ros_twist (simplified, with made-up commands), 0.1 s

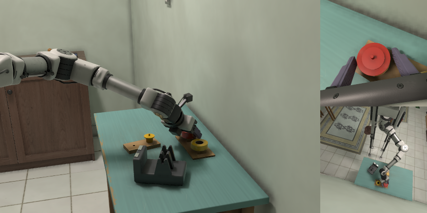R 879 210 31, 56 45 -70, 63 -78 0, 72. Camera 433 -993 608, 25 90 -35, 96 -28 -3

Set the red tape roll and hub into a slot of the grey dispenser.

twist: {linear: {x: 0.001, y: -0.002, z: -0.004}, angular: {x: 0.00, y: 0.00, z: 0.00}}
gripper: {position: 0.032}
